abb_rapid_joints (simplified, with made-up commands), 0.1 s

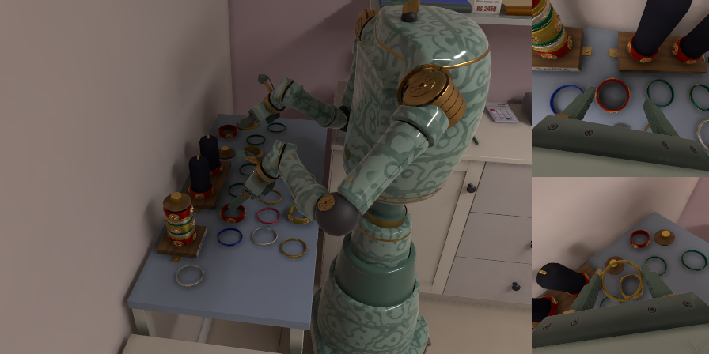R joints 7 6 -24 127 12 -131 -83, 416 -245 151, 54 -48 -69, -66 -75 1, 71. L joints 52 31 -84 109 42 -78 -98, 459 51 66, 56 -24 -79, -42 -91 -1, 85. Torso joints 446. Base. Camera 452 1112 896, -5 -81 -58, -100 7 0
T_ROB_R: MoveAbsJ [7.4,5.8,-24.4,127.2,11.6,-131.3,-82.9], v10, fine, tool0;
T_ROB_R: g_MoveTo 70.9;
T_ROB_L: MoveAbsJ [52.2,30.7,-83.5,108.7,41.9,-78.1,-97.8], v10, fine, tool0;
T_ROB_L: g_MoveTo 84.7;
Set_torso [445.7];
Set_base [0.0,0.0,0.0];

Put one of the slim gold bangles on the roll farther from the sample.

T_ROB_R: MoveAbsJ [15.7,1.7,-25.2,121.0,13.4,-132.4,-85.9], v400, fine, tool0;
T_ROB_R: g_MoveTo 61.0;
T_ROB_L: MoveAbsJ [51.9,41.0,-85.4,115.7,39.4,-67.5,-106.4], v500, fine, tool0;
